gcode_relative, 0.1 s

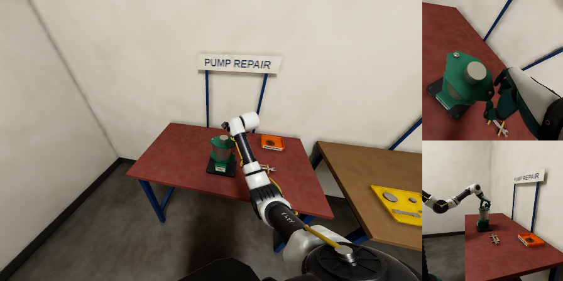R 596 -403 230, 0 0 -100, 95 -31 0, 26, tips 16 19 110, 16 76 112, 6 44 74, -10 41 66, -21 39 60. Base. Camera 73 -37 733, 73 -30 -62, -38 -92 0

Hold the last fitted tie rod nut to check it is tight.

G91 G1 X-13.0 Y-4.6 Z16.3 A0.0 B0.0 C-0.7 S61.6
M100 (thumb) 1.3 -10.4 1.9
M100 (index) 0.6 6.7 0.3
